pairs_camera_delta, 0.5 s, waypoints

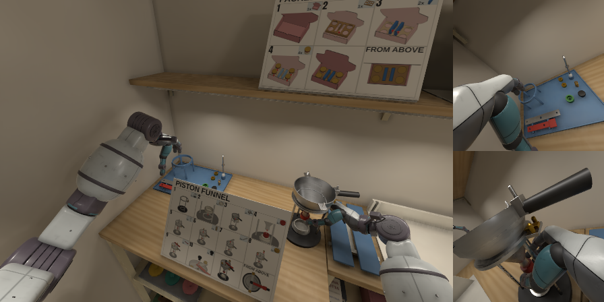R 329 261 720, -88 37 29, 6 -52 85, 37, tips 22 30 153, 30 89 155, 5 85 154. L -254 48 816, -7 85 52, -13 51 -85, 119, tips 22 30 142, 30 -146 143, 5 -146 144. Base. Camera 695, 0 -85 -52

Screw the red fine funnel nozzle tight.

R: position x=-3 y=+1 z=-1 rotation rx=-0.1 ry=+16.5 rz=+9.8 grip=+1 thumb thumb_x=+0 thumb_y=-1 thumb_z=+0 index index_x=+0 index_y=-1 index_z=+0 middle middle_x=+1 middle_y=+2 middle_z=+0 | L: thumb thumb_x=-1 thumb_y=+0 thumb_z=+0 index index_x=+0 index_y=+0 index_z=+0 middle middle_x=+0 middle_y=+0 middle_z=+0 | base forward=+0 left=+0 turn_left=+0.0
